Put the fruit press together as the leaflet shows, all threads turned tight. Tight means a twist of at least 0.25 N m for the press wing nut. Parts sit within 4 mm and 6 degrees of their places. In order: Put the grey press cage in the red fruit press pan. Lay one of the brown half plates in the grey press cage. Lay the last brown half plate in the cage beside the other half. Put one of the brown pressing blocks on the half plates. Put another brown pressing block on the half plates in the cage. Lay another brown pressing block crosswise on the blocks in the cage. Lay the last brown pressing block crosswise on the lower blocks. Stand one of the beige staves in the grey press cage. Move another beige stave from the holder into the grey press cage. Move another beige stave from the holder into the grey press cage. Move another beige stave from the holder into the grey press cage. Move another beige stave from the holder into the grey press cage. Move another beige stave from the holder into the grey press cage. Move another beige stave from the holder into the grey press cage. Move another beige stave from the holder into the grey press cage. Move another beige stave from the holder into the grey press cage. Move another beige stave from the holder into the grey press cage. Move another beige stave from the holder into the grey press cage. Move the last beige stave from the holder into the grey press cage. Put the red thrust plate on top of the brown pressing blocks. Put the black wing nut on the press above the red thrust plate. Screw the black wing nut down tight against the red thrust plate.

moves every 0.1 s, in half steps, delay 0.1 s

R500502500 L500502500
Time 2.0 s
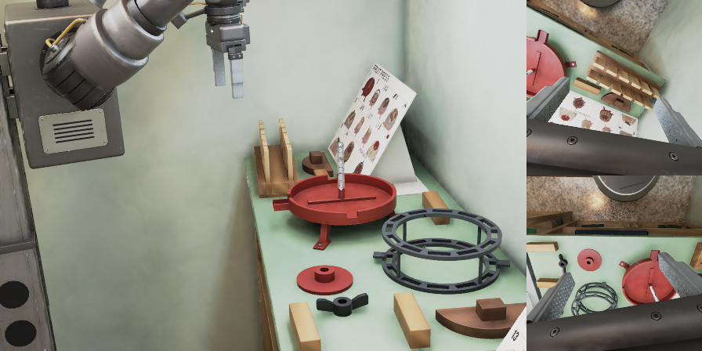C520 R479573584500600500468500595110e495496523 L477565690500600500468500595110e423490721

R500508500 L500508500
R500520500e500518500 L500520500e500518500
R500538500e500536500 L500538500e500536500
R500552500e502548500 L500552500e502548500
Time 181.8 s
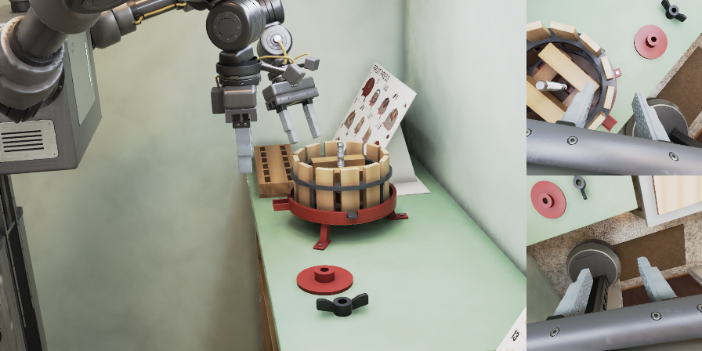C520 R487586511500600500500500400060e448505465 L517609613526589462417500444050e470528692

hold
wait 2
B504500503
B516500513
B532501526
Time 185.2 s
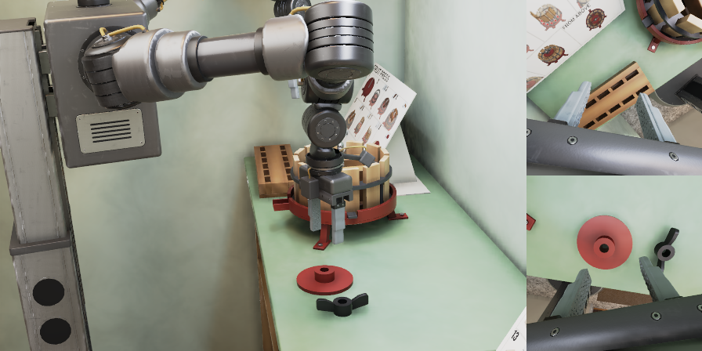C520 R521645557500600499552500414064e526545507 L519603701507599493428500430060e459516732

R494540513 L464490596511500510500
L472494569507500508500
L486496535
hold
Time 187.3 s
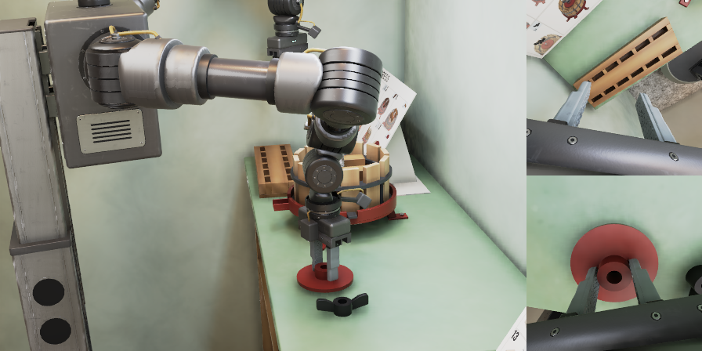C520 R521659561500600500552501414039e528552512 L512601719500600500428500430060e455513734

R511386561500514500500
R514382569500516500500
R516384569500518500500
R517384568500520500500
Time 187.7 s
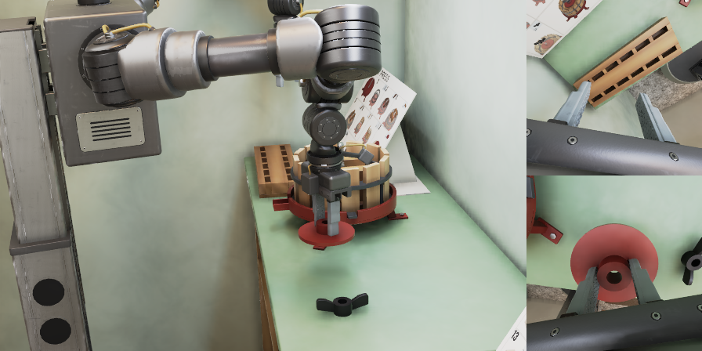C520 R524636572499600500543500410039e529536520 L512601719500600500428500430060e455513734

R516392574501524498500e490424559
R519410586501528498500e491436571
R521432601500534500500e493456590
R526450614500540500500e494472603
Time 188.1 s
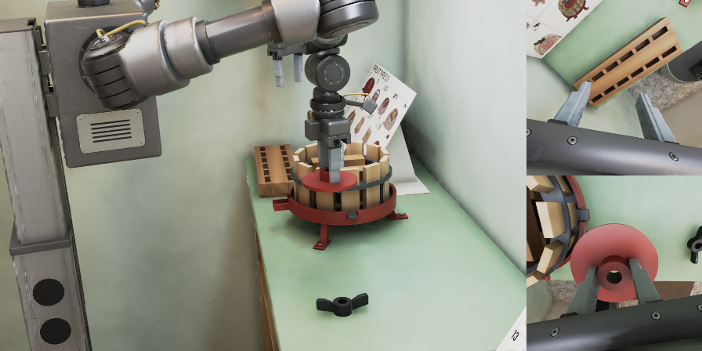C520 R528615591500600500523500403039e527523534 L512601719500600500428500430060e455513734

R528462624500544500500e489480617
R528470628501544498500e477472624
R526474623501538498500e472480621
R524482613501530498500e471498613
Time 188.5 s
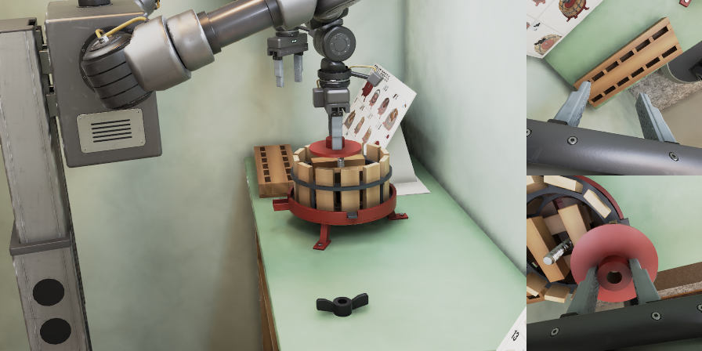C520 R533609613500600500496500400039e523519559 L512601719500600500428500430060e455513734

R518498588501522498500e478514589
R514518555501512498500e487522560
R508524526501506498500e497522530
R504514506e500510509
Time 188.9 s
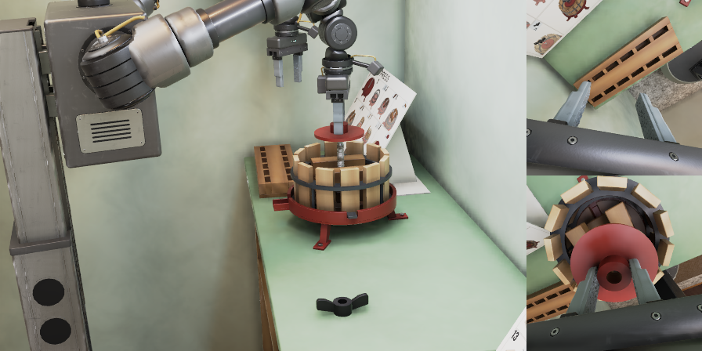C520 R537610630500600500482500402039e520523573 L512601719500600500428500430060e455513734

Re500500500
hold
L497500501
hold
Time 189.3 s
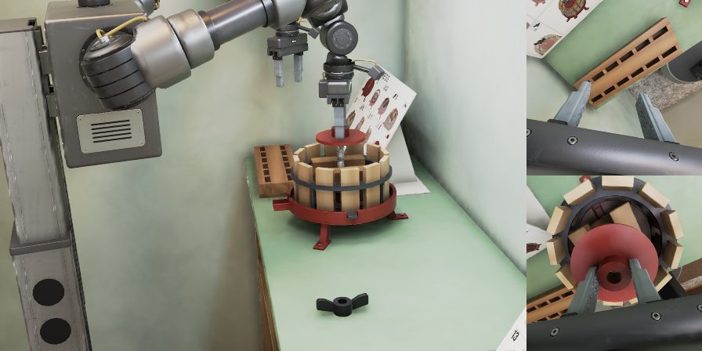C520 R537612630500600500482500402039e520523573 L512601719500600500428500430060e455513734

hold
R499500497
hold
R499498497
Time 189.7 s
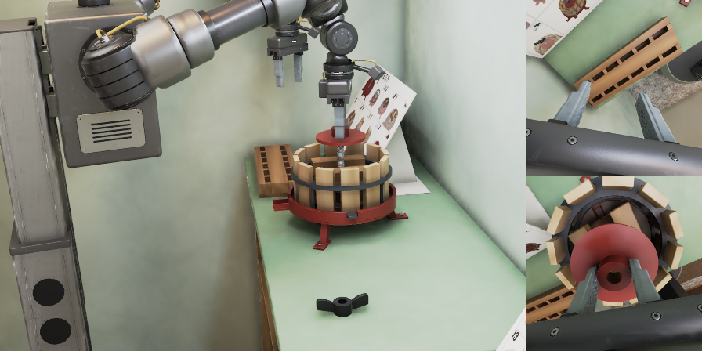C520 R537612630500600500482500402039e520523573 L512601719500600500428500430060e455513734

hold
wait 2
R498502499
R498506499502500501500
R498516499
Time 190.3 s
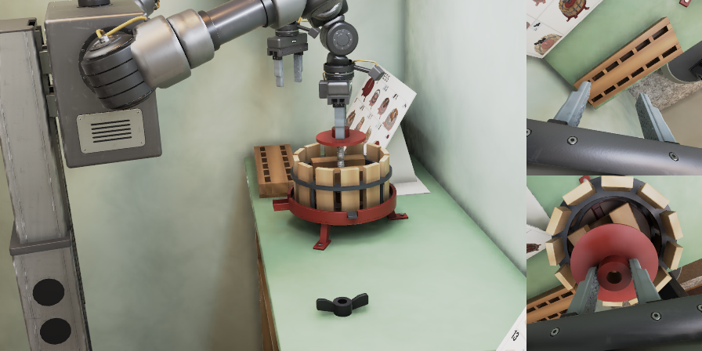C520 R537612630500600500482500402039e521524573 L512601719500600500428500430060e455513734

R500524500
R498540499
R499552497
R499552497
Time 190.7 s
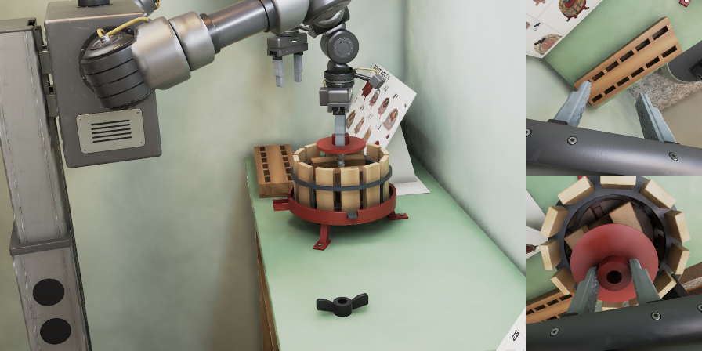C520 R537619630500600501482501402039e522529573 L512601719500600500428500430060e455513734

R501544498
R499526497
hold
hold
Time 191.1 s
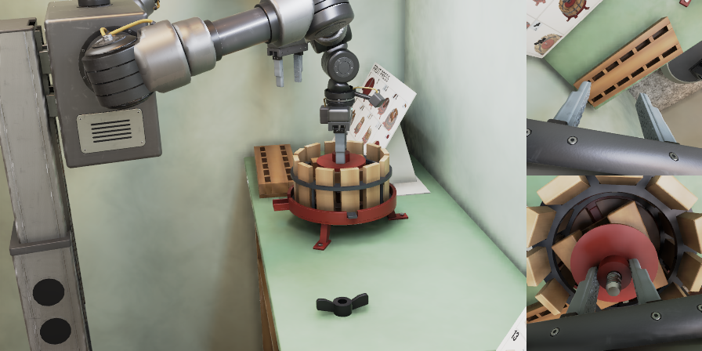C520 R537627630500600501482501402039e523534574 L512601719500600500428500430060e455513734

R499502497500500500510
R500502500500500500507
hold
hold
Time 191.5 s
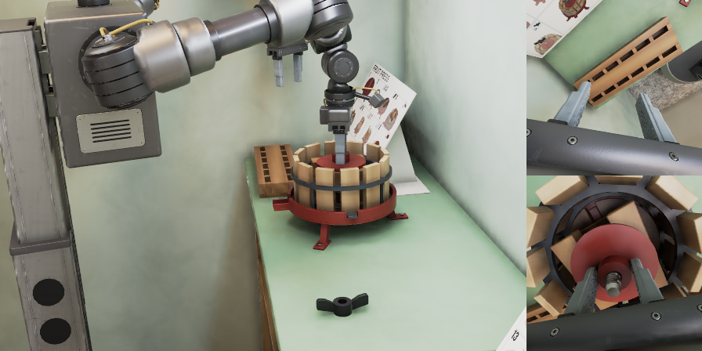C520 R537627630500600500482500402046e523534574 L512601719500600500428500430060e455513734

R498498499
R499472497
R499446493
R498432475
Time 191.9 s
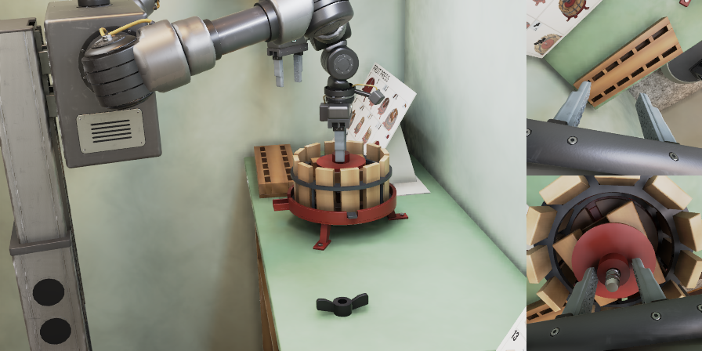C520 R537621629500600501482501402046e523530572 L512601719500600500428500430060e455513734

R492438450500498500511e502444448
R492464414500494500500
R489494387500490500500
R486520370499490502500
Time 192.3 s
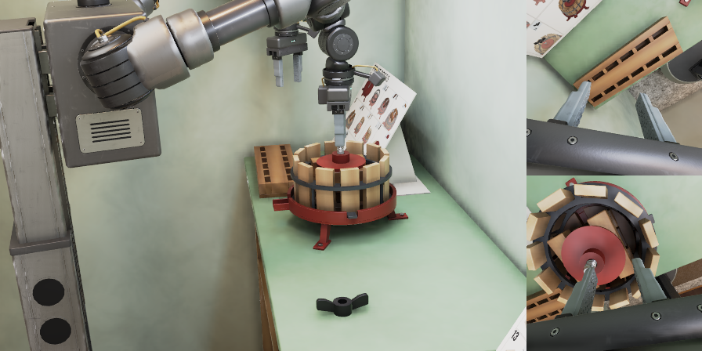C520 R535613614501600501485501401057e525522556 L512601719500600500428500430060e455513734

R487534368499488502500
R486544370499488502500
R484550373499486502500e504522387
R483556375498486499500e498526391
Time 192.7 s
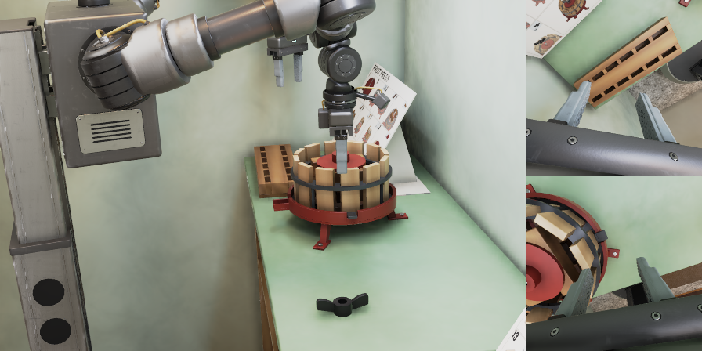C520 R532621587500600501494501400057e528526531 L512601719500600500428500430060e455513734

R485564376498486499500e494536395
R488568380500488500500e488544395
R488568380499488502500e481544394
R486568379499488502500e473554392
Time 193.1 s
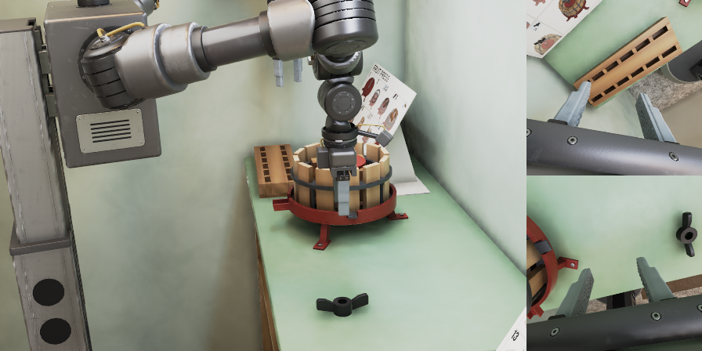C520 R530634562500600501503501400057e525534510 L512601719500600500428500430060e455513734

R485566380500488500500e462566383
R486566383500490500500
R486562388498492499500e447562396
R489552406e451550417
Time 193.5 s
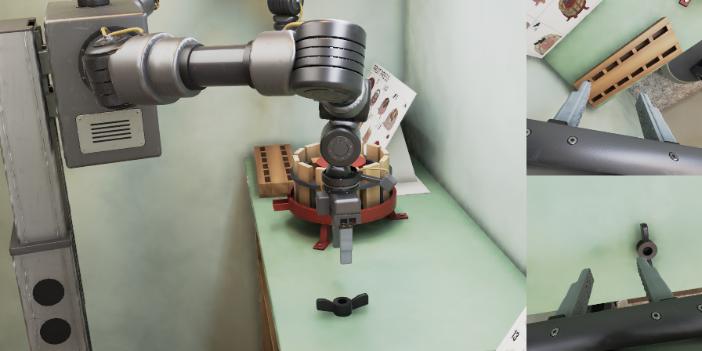C520 R527647538499600501511501401057e516547487 L512601719500600500428500430060e455513734

R492538432500496500500
R496522465500498500500
hold
hold
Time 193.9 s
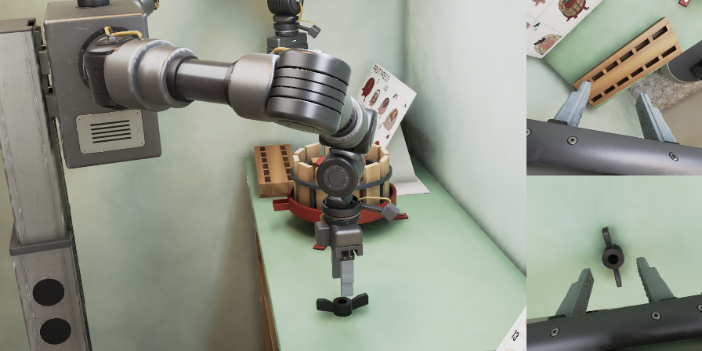C520 R526652529500600501512501401057e511551479 L512601719500600500428500430060e455513734

hold
hold
hold
hold
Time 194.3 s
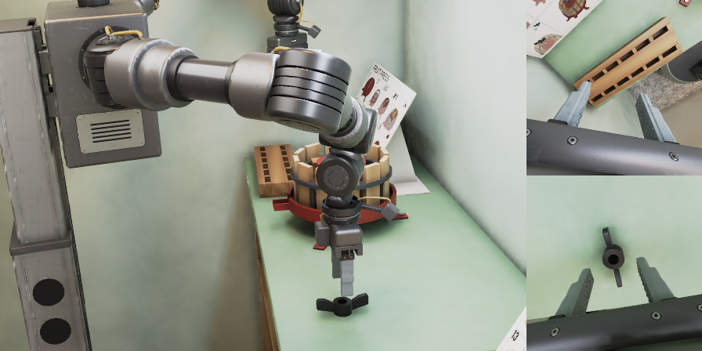C520 R526652529500600500512500401057e511551480 L512601719500600500428500430060e455513734

hold
hold
R499530502
R499556502
R497566501
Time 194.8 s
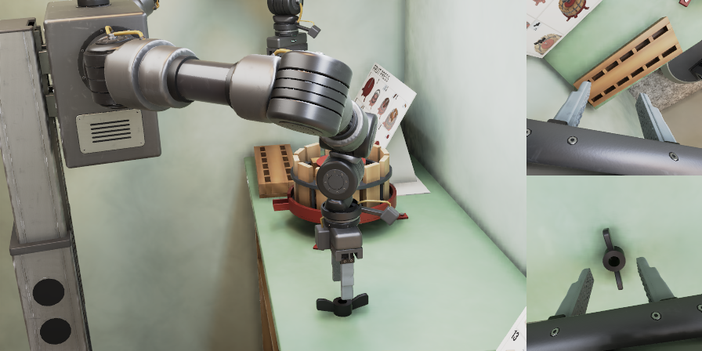C520 R526657530499600500512500401057e512554481 L512601719500600500428500430060e455513734

R499556502501500498460
R499536502501500498460
R498514499500500500460
R500502500500500500460
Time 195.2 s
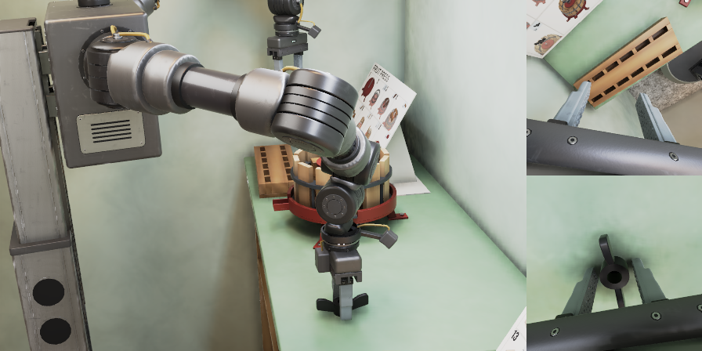C520 R526665530500600500512500401034e513559482 L512601719500600500428500430060e455513734

R500500500500500500466
hold
R501496503
R501474512500498500500
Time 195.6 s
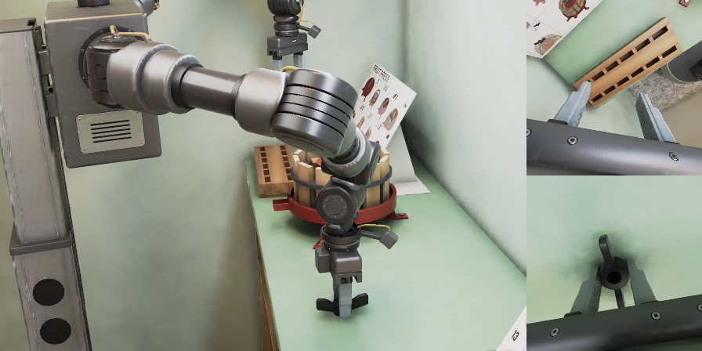C520 R526665530500600500512500401033e513559482 L512601719500600500428500430060e455513734

R502450528500494500500
R505434560500488500500e530458540
R509426590500482500500e545450570
R513422610498474499500e552446591
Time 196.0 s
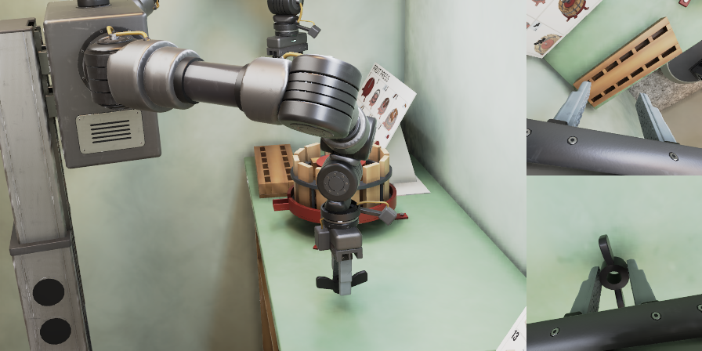C520 R527653541500600501520501402033e518551489 L512600719500600500428500430060e455513734

R513422614498470499500e547450597
R511424613500466500500e539448600
R510424611500466500500e531444599
R512424612500462500500e524442604
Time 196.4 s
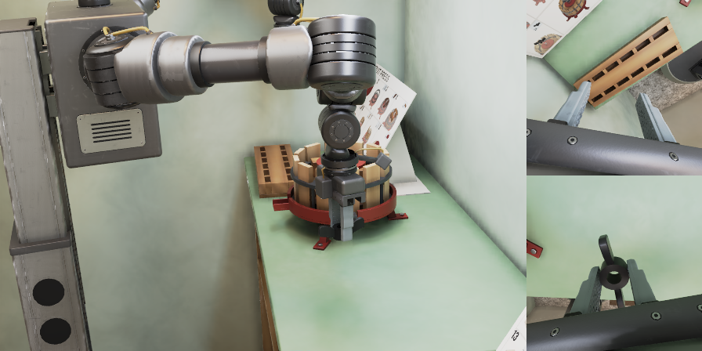C520 R529637564500600500542500409033e526540510 L512601719500600500428500430060e455513734

R512426612500462500500e516444602
R513424614500460500500e509444599
R512428616500460500500e503448603
R510442620500458500500e497456611
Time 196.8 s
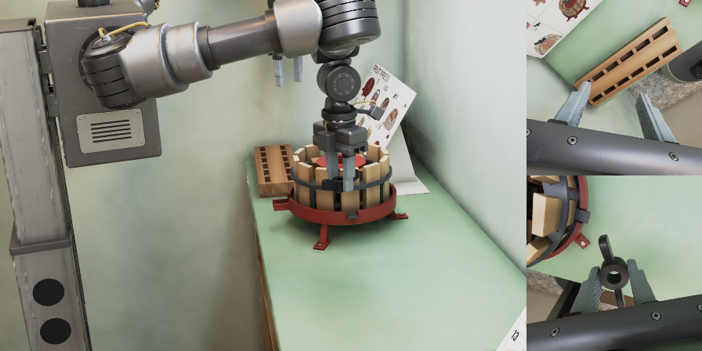C520 R532621587500600500565500424033e528529531 L512601719500600500428500430060e455513734

R511452627502458501500e490464619
R513462628500460500500
R515464628501462498500
R512470620501468498500
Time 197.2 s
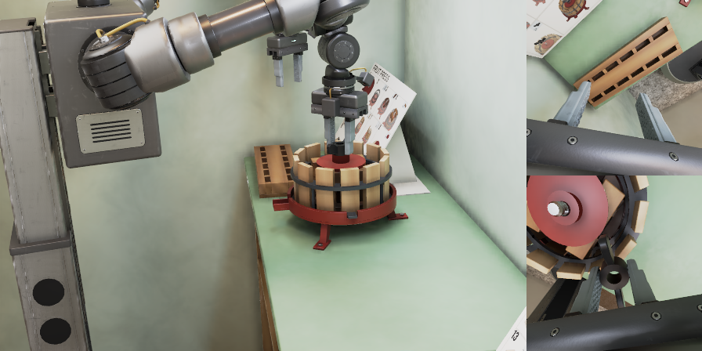C520 R535612616500600500586500448033e525523556 L512601719500600500428500430060e455513734

R510478606503476499500
R507502574503486499500
R506522543501492498500
R504524515
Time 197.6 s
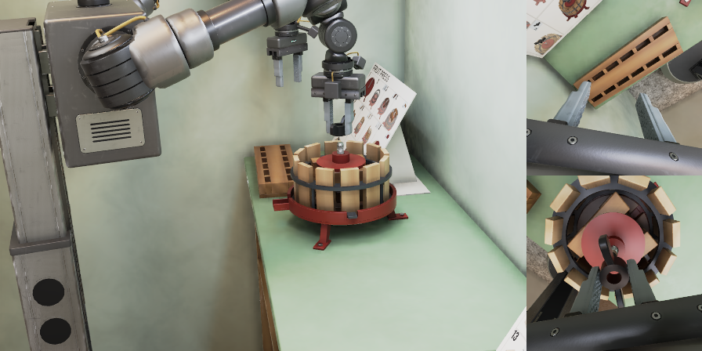C520 R536612629500600500590500457033e521524572 L512601719500600500428500430060e455513734

hold
hold
R498500499
hold
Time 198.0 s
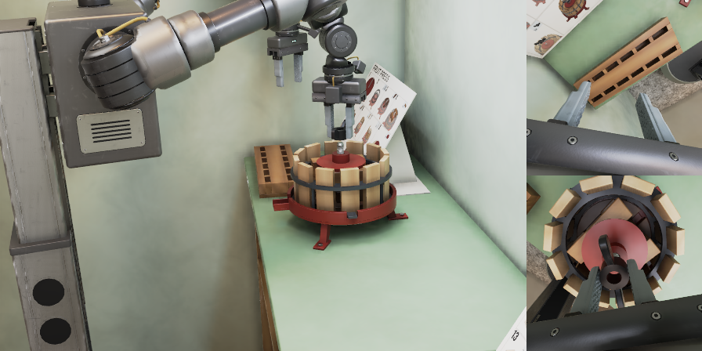C520 R537613630501600500590500457033e521525573 L512601719500600500428500430060e455513734

R500504500
R500508500
R500514500501500503500
R498516499
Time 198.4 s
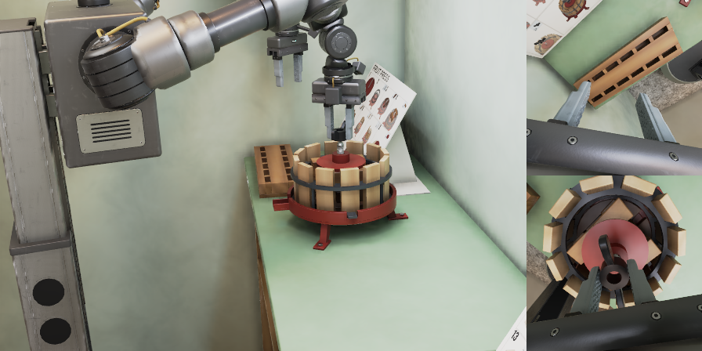C520 R537614630500600500590500457033e521526573 L512601719500600500428500430060e455513734

R499518497
R501518498
R500516500
hold
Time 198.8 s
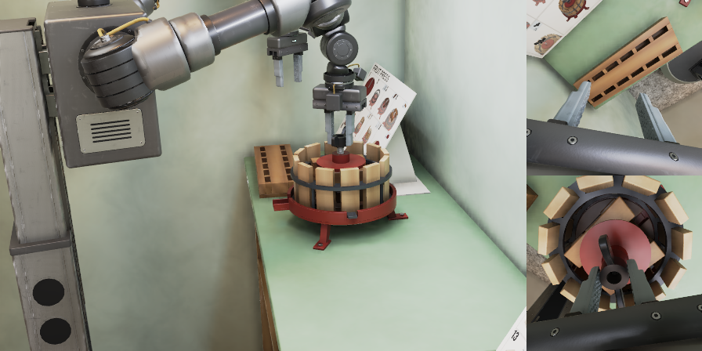C520 R537618630500600500590501457033e522528573 L512601719500600500428500430060e455513734

hold
hold
R498504499500544500500
R498502499500590500500e503506499
R498502499500612500500e502502496
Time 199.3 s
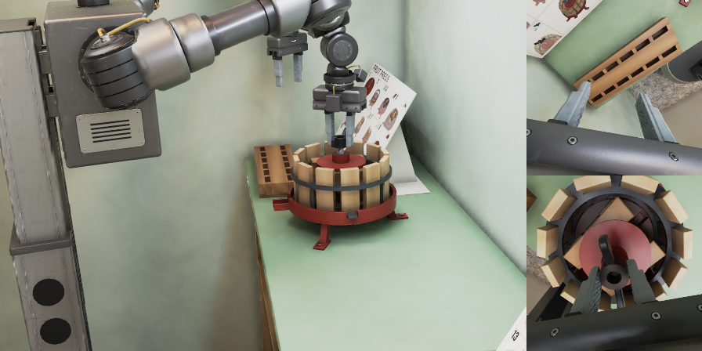C520 R537618630500600501580501441033e522529573 L512601719500600500428500430060e455513734

R498502499500614500500e499498502
R498502499500614500500e500500500
R498502499500614500500e499500502
R498502499500612500500e499498502
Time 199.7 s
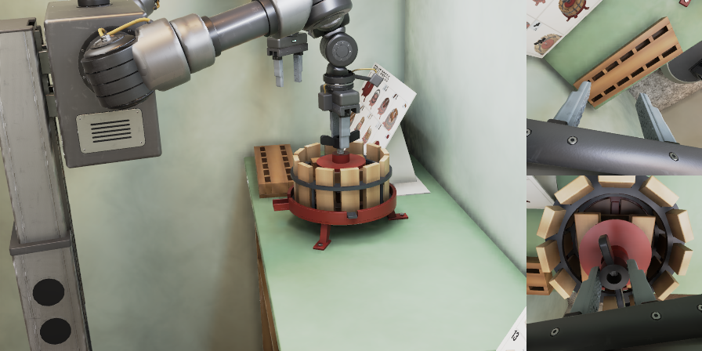C520 R537618630500600501513501401033e522529573 L512601719500600500428500430060e455513734

R498502499500612500500e500500500
R498502499500612500500e498498504
R498502499500614500500e499500502
R498502499500614500500e499500502
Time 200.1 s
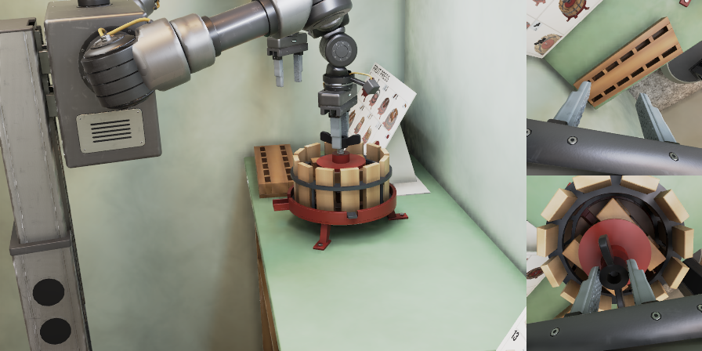C520 R537618630501600500438501422033e522529573 L512601719500600500428500430060e455513734

R498502499500614500500e501506503
R498502499500614500500e499500502
R498502499500614500500e499498502
R498502499500614500500e500502500
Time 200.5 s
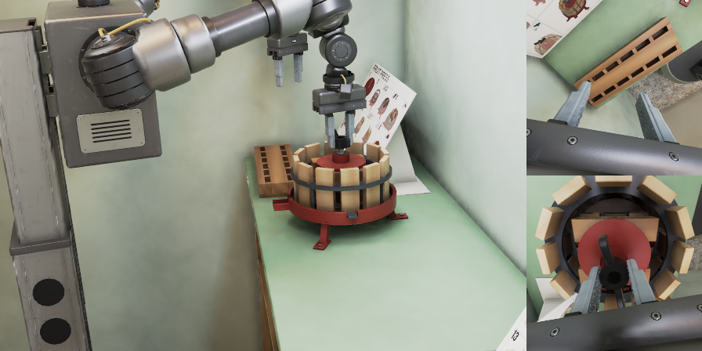C520 R537618630501600500400501490033e522529574 L512601719500600500428500430060e455513734

R498502499500606500500e499500502
R498502499500568500500e497494501
R498502499500528500500
hold
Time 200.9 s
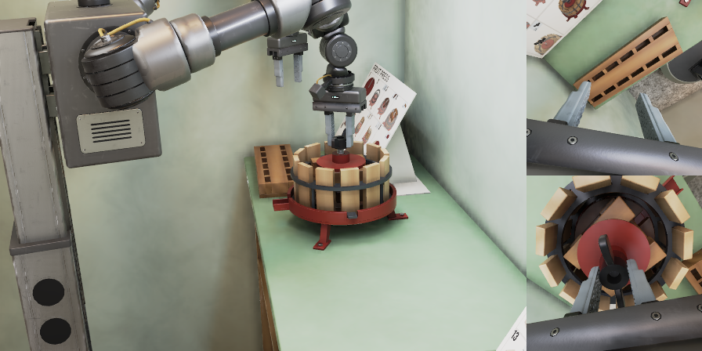C520 R537618630500600500413501548033e521529574 L512601719500600500428500430060e455513734

hold
R498504499500500500510
R498504499500500500509
hold
